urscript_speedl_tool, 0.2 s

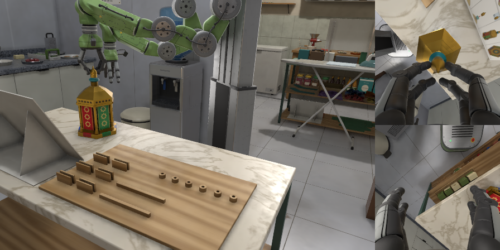R -390 315 1506, 0 100 0, 42 0 -91, 126, tips 18 -74 147, 18 74 147, -18 74 147, -18 -74 147. L -391 225 1210, 0 100 0, -92 0 -40, 25, tips 19 21 147, 18 -20 146, -18 -11 144, -18 11 144. Base. Camera 1315, 1 35 94, 100 -3 0

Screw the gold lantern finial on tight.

speedl(in_tool([0.000, 0.000, 0.000, 0.00, 0.00, 0.00]), a=5) # right
rq_move(0) # right
set_thumb([0.000, 0.000, 0.000]) # right
set_index([0.000, 0.000, 0.000]) # right
set_middle([0.000, 0.000, 0.000]) # right
set_ring([0.000, 0.000, 0.000]) # right
speedl(in_tool([0.008, -0.036, 0.004, -0.02, 0.00, 2.23]), a=5) # left
rq_move(234) # left
set_thumb([0.000, 0.000, 0.000]) # left
set_index([0.000, 0.000, 0.000]) # left
set_middle([0.000, -0.008, 0.007]) # left
set_ring([0.000, 0.008, 0.005]) # left
set_base([0.000, 0.000, 0.00])
